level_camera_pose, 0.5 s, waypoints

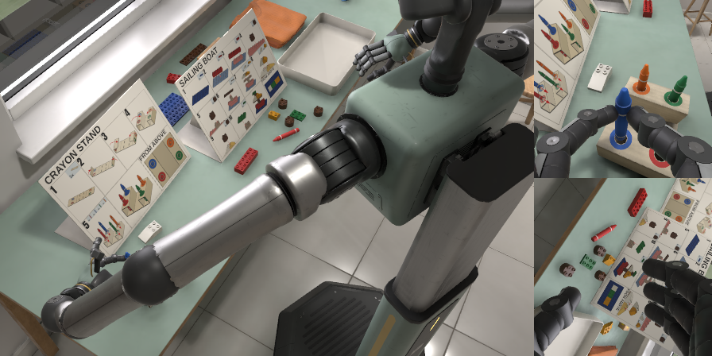R 327 1073 1228, -75 64 -14, -59 -75 -28, 56, tips 0 -48 145, 23 26 146, 0 26 147, -23 27 147. L -309 1203 649, 37 48 79, 90 2 -43, 6, tips 0 12 145, 23 -84 142, 0 -12 147, -23 -85 141. Base. Camera 1336, 3 79 61, 100 -3 0
R582768557425564486441425472056t500500500i500500500m500500500r500500500 L423801412537548579590502457006t500500500i500500500m500500500r500500500 B500500500

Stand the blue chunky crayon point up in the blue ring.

R582768557425564486441424472056i500500499 L423804412537548580590502457000t500495498m500509497
